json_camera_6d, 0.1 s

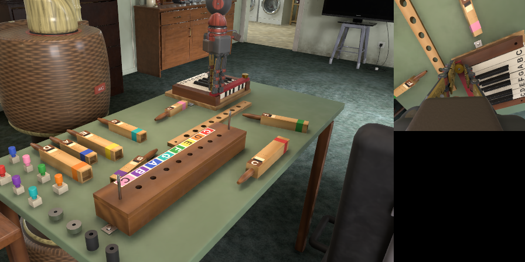R 63 -158 1193, -2 90 44, -55 -38 74, 23. Base. Camera 468, 3 -90 -44
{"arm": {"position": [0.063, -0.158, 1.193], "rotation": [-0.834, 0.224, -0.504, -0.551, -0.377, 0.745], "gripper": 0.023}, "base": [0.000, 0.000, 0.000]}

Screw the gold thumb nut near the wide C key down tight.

{"arm": {"position": [0.062, -0.160, 1.193], "rotation": [-0.868, 0.197, -0.456, -0.496, -0.391, 0.775], "gripper": 0.011}, "base": [0.000, 0.000, 0.000]}
